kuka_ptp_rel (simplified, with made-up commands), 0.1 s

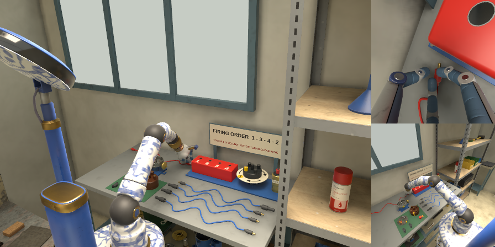R joints -9 50 14 73 -49 32 -123, 749 151 31, 58 -7 -81, -81 8 -58, 14, tips 0 -16 147, 13 8 147, -13 5 146. Torso joints 479. Base. Camera -582 -724 879, 78 52 -36, 54 -84 -5

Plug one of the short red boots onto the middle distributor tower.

PTP_REL {A1 0.18, A2 0.08, A3 0.25, A4 -0.20, A5 0.14, A6 0.28, A7 -0.48}
GRIP(35.3)
SET_index({index_x 1.5, index_y 0.9, index_z -0.3})
SET_middle({middle_x -1.1, middle_y 1.1, middle_z -0.3})
